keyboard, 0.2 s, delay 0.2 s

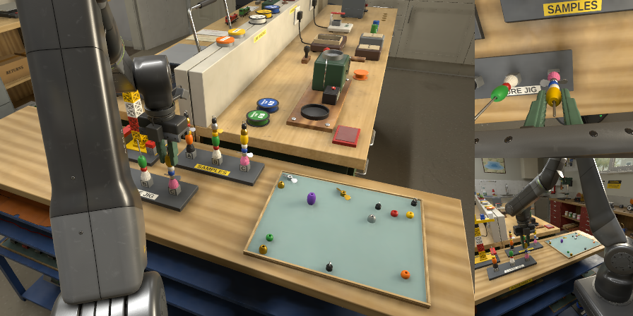R -186 495 705, 0 100 -1, 92 0 -40, 21. Base. Camera 624, -2 58 82, 100 3 0

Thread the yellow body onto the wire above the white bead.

> z15
